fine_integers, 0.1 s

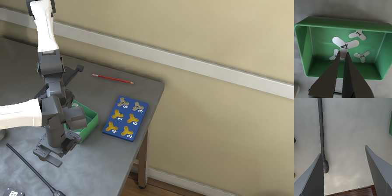R 273 3 928, -1 -3 -100, -1 100 -3, 75. L 203 201 901, 1 -3 -100, 98 -17 1, 11. Camera 937 -555 2262, -30 54 -79, 86 51 3
27294,338,92807,150,-31281,405,7500,20333,20105,90092,23843,20003,-207,1094

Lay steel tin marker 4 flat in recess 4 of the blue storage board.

27278,349,92810,154,-31281,402,7500,24006,20577,91765,24026,19637,-335,94
